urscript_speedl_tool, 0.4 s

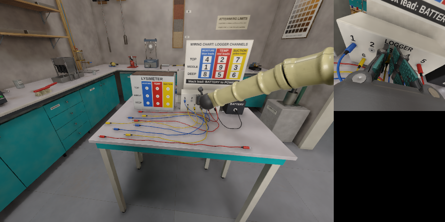R 230 349 825, 7 35 93, 100 -1 -7, 12. Base. Camera 1318, 0 47 88, 100 0 0

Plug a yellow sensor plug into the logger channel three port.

speedl(in_tool([0.000, 0.002, 0.001, 0.00, 0.00, 0.00]), a=5)
rq_move(194)
set_base([0.000, 0.000, 0.000])
